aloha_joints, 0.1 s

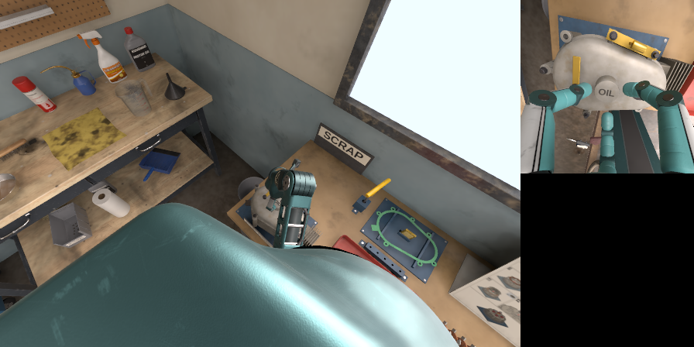R joints -34 3 124 22 -92 151, 338 226 177, 0 0 -100, -33 -94 0, 49, tips 0 -33 152, 29 17 152, -28 16 152. Torso joints 805. Base. Camera 77 49 864, 36 37 -86, 72 -69 0
[-0.597, 0.050, 2.159, 0.392, -1.611, 2.642, 0.33, 0.000, -0.033, 0.152, 0.029, 0.017, 0.152, -0.028, 0.016, 0.152, 0.805, 0.000, 0.000, 0.000]

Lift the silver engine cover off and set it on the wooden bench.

[-0.597, 0.015, 2.095, 0.392, -1.517, 2.603, 0.34, 0.000, -0.033, 0.152, 0.029, 0.016, 0.152, -0.029, 0.017, 0.152, 0.805, 0.000, 0.000, 0.000]
